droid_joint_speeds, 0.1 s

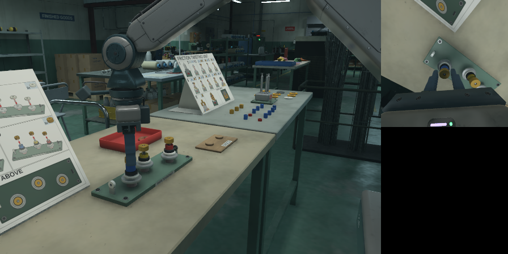R joints 7 39 19 86 -14 58 -25, 631 52 82, -1 0 -100, 64 -77 -1, 31. Torso joints 493. Base. Camera 232 543 326, 44 -86 -27, -89 -46 0

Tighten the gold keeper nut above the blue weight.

[0.32, 0.05, 0.49, 0.05, -0.36, 0.02, -1.89, 0.71, 0.000, 0.000, 0.000, 0.00]
